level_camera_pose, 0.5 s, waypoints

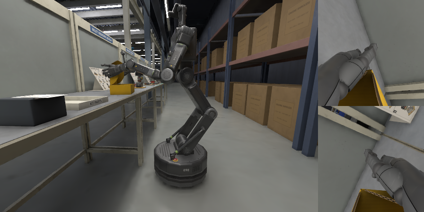R -415 -88 1378, -66 -3 -75, -69 40 60, 0, tips 64 96 80, 23 80 105, 5 85 111, -14 78 106, -29 72 90. L -416 -88 1212, -69 -2 73, 68 -39 63, 0, tips 64 -96 80, 23 -81 105, 5 -84 111, -13 -79 106, -32 -69 90. Base. Camera 938, 0 18 98, 100 2 0
R396478594434497425431540560000t500500500i500500500m500500500r500500500l500500500 L396478553431498573568461563000t500500500i500500500m500500500r500500500l500500500 B500500500

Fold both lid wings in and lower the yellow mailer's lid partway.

R396478589431496428433540562000m500501500l496496501 L396478555431496572567459562000t500500499l500502500
